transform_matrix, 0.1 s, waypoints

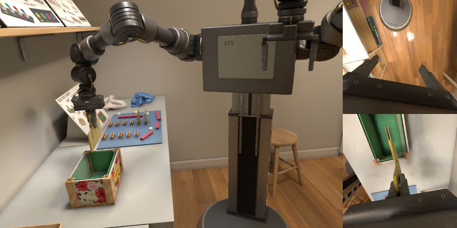R 432 -554 214, 0 0 -100, 46 -89 0, 4. L 356 150 439, 0 0 -100, 0 100 0, 110. Base. Camera 1134 149 576, -84 -41 -34, -41 91 -8
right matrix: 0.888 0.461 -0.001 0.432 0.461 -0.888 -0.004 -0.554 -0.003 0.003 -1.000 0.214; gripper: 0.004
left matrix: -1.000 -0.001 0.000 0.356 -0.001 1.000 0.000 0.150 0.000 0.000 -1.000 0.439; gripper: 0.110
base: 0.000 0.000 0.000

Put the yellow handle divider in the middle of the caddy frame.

right matrix: 0.887 0.462 0.003 0.460 0.462 -0.887 -0.003 -0.532 0.001 0.004 -1.000 0.220; gripper: 0.000
left matrix: -1.000 -0.001 0.000 0.356 -0.001 1.000 -0.001 0.151 0.000 -0.001 -1.000 0.439
